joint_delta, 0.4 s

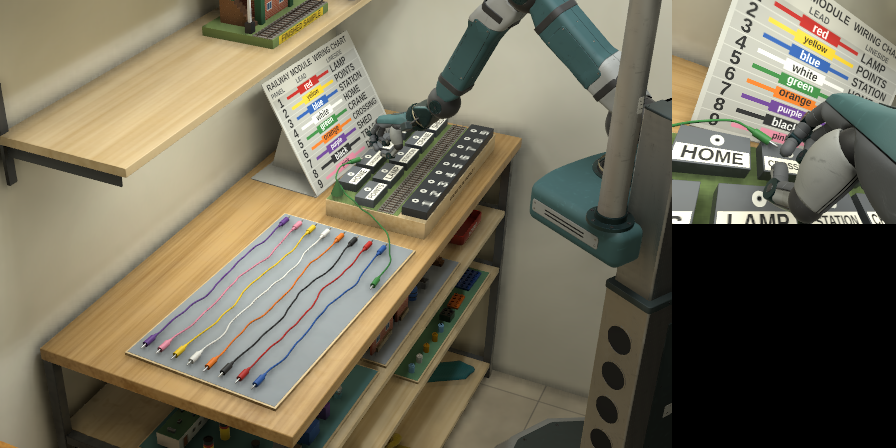R joints -18 43 111 -23 18, 625 213 922, 15 25 -96, 98 6 17, 2, tips 18 34 107, 19 60 108, 6 43 72. Torso joints 697. Base. Camera -1199 1541 2102, 71 -47 -52, -55 -84 0

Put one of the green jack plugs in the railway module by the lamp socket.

R504551298756464508t500495500i499506500m500500502 B500500500
